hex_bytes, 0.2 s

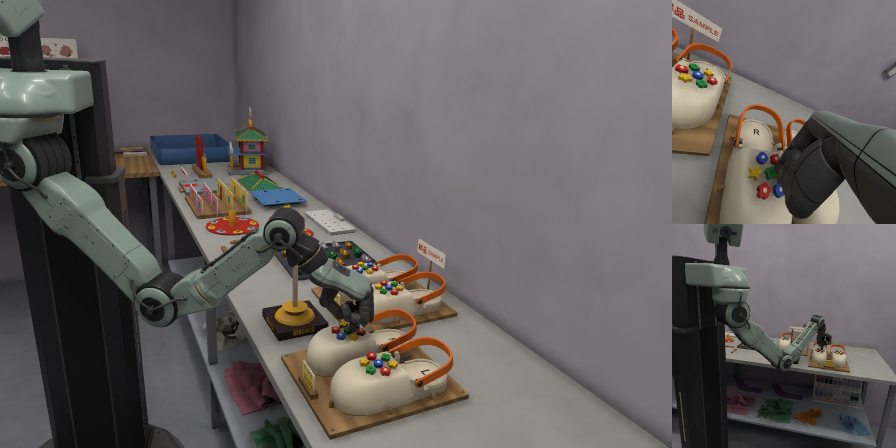R 56 564 971, 9 100 -1, 99 -9 -9, 0, tips 27 53 96, 23 57 149, 8 52 90, -14 49 80. Base. Camera 667, 1 33 95, 100 -4 0

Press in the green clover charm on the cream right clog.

81680F7FD800800800FFF800800800800800800800800800800800800800800800
